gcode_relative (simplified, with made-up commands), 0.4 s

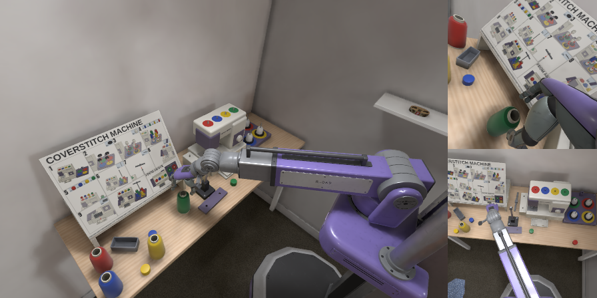R 659 284 140, 1 0 -100, 95 32 1, 65, tips 15 7 122, 24 87 123, 6 88 123, -8 32 78, -18 32 70. Base. Camera 203 705 921, 41 -63 -66, -79 -61 8

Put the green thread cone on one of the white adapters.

G91 G1 X-0.8 Y-0.7 Z-6.1 A0.0 B0.5 C0.0 S65.1
